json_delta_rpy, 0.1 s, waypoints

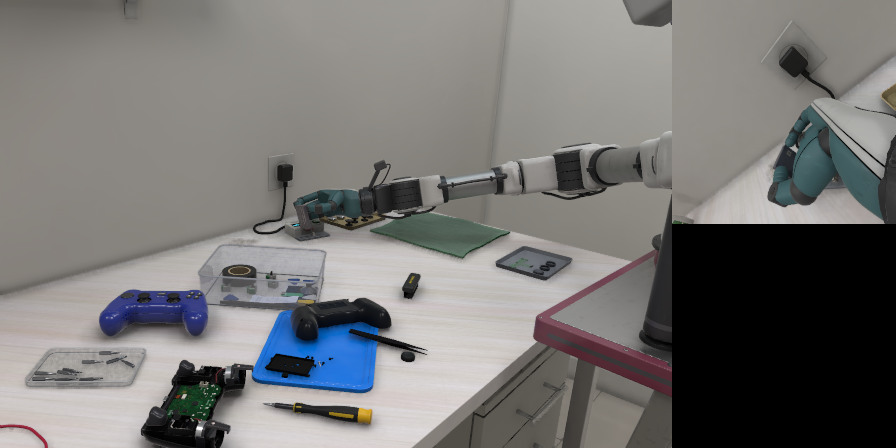R 1011 100 71, 8 99 -14, 99 -10 -13, 18, tips 17 24 107, 17 69 108, 6 45 63, -10 43 56. Camera 69 891 427, 69 -66 -30, -68 -73 4

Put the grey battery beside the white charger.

{"arm": {"position": {"x": -5.1, "y": 6.7, "z": -3.4}, "rotation": {"roll": -7.7, "pitch": 0.1, "yaw": 5.2}, "grip": 0.04, "thumb": {"thumb_x": 0.0, "thumb_y": 5.1, "thumb_z": -2.5}, "index": {"index_x": 0.8, "index_y": -6.7, "index_z": -2.7}, "middle": {"middle_x": 0.0, "middle_y": -0.9, "middle_z": -0.1}, "ring": {"ring_x": 0.0, "ring_y": 0.1, "ring_z": 0.0}}}
